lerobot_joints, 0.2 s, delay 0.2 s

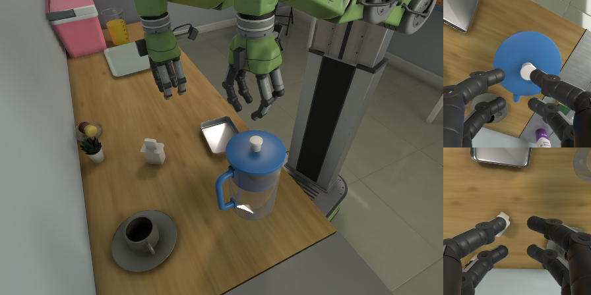R joints -7 25 64 23 121 146 53, 615 -136 290, 0 0 -100, 27 96 0, 22, tips 18 -19 147, 18 19 147, -18 19 147, -18 -19 147. L joints -11 17 82 17 67 -156 -8, 572 99 331, 0 0 -100, -7 100 0, 26, tips 18 21 147, 18 -21 147, -18 -21 147, -18 21 147. Torso joints 846. Base. Camera 911 381 657, -46 -53 -71, -72 70 -5
{"right_j1.pos": -6.8, "right_j2.pos": 25.2, "right_j3.pos": 63.7, "right_j4.pos": 23.1, "right_j5.pos": 121.1, "right_j6.pos": 146.4, "right_j7.pos": 53.4, "right_grip.pos": 18, "right_thumb_x.pos": 18.4, "right_thumb_y.pos": -19.1, "right_thumb_z.pos": 146.5, "right_index_x.pos": 18.4, "right_index_y.pos": 18.9, "right_index_z.pos": 146.7, "right_middle_x.pos": -18.4, "right_middle_y.pos": 18.9, "right_middle_z.pos": 146.7, "right_ring_x.pos": -18.4, "right_ring_y.pos": -19.0, "right_ring_z.pos": 146.7, "left_j1.pos": -11.1, "left_j2.pos": 16.5, "left_j3.pos": 82.1, "left_j4.pos": 17.3, "left_j5.pos": 67.4, "left_j6.pos": -156.3, "left_j7.pos": -7.7, "left_grip.pos": 21, "left_thumb_x.pos": 18.4, "left_thumb_y.pos": 21.2, "left_thumb_z.pos": 146.8, "left_index_x.pos": 18.4, "left_index_y.pos": -21.3, "left_index_z.pos": 146.8, "left_middle_x.pos": -18.4, "left_middle_y.pos": -20.8, "left_middle_z.pos": 146.9, "left_ring_x.pos": -18.4, "left_ring_y.pos": 21.2, "left_ring_z.pos": 146.8, "t1.pos": 846.3, "forward.pos": 0.0, "left.pos": 0.0, "turn_left.pos": 0.0}

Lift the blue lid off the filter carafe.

{"right_j1.pos": -7.7, "right_j2.pos": 23.5, "right_j3.pos": 66.0, "right_j4.pos": 23.2, "right_j5.pos": 119.9, "right_j6.pos": 147.4, "right_j7.pos": 53.3, "right_grip.pos": 18, "right_thumb_x.pos": 18.4, "right_thumb_y.pos": -19.0, "right_thumb_z.pos": 146.5, "right_index_x.pos": 18.4, "right_index_y.pos": 19.3, "right_index_z.pos": 146.8, "right_middle_x.pos": -18.4, "right_middle_y.pos": 19.3, "right_middle_z.pos": 146.8, "right_ring_x.pos": -18.4, "right_ring_y.pos": -19.3, "right_ring_z.pos": 146.8, "left_j1.pos": -10.4, "left_j2.pos": 14.3, "left_j3.pos": 84.9, "left_j4.pos": 17.4, "left_j5.pos": 68.2, "left_j6.pos": -157.0, "left_j7.pos": -7.6, "left_grip.pos": 21, "left_thumb_x.pos": 18.4, "left_thumb_y.pos": 21.2, "left_thumb_z.pos": 146.9, "left_index_x.pos": 18.4, "left_index_y.pos": -21.3, "left_index_z.pos": 147.0, "left_middle_x.pos": -18.4, "left_middle_y.pos": -21.1, "left_middle_z.pos": 147.0, "left_ring_x.pos": -18.4, "left_ring_y.pos": 21.3, "left_ring_z.pos": 147.0, "t1.pos": 846.3, "forward.pos": 16.3, "left.pos": -28.1, "turn_left.pos": 4.1}
